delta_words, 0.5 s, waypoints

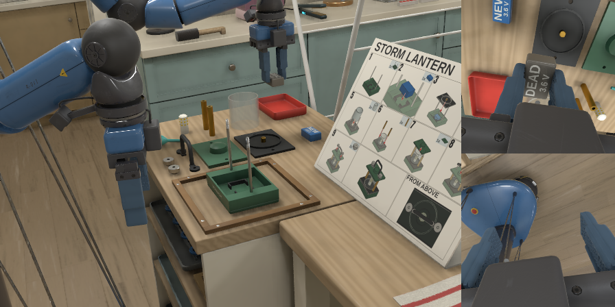R -165 379 721, 1 100 0, 10 0 -99, 94. L 74 376 1302, 0 100 0, -94 0 -35, 31. Base. Camera 539, -3 40 92, 100 8 0

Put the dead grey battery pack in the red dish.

R right 0 L right 25 up 30 away 196 tipaway 0 close 11 B500500500
